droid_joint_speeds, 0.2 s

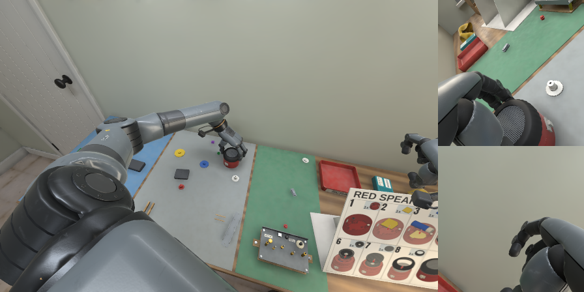R joints 30 77 -41 132 17 -48 59, 588 -182 1165, 49 0 -87, 82 34 47, 26, tips 17 17 108, 27 75 109, 6 44 74, -13 40 67. L joints 36 57 -43 75 104 -63 -73, 574 300 883, 1 -1 -100, -20 98 -1, 68, tips 19 -7 124, 28 -92 125, 6 -91 124, -14 -43 56. Torso joints 764. Base. Camera 111 43 1517, 55 39 -74, 57 -82 0

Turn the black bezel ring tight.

[0.01, -0.01, -0.01, -0.01, 0.01, 0.00, -0.01, 0.73, 0.000, 0.000, 0.000, 0.000, 0.000, 0.000, 0.000, 0.000, 0.000, 0.000, 0.000, 0.000, 0.50, -0.47, -0.09, -0.92, 0.01, -0.96, -1.23, 0.44, 0.000, 0.000, 0.000, 0.000, 0.000, 0.000, 0.000, 0.000, 0.000, 0.000, 0.000, 0.000, 0.000, 0.000, 0.000, 0.00]
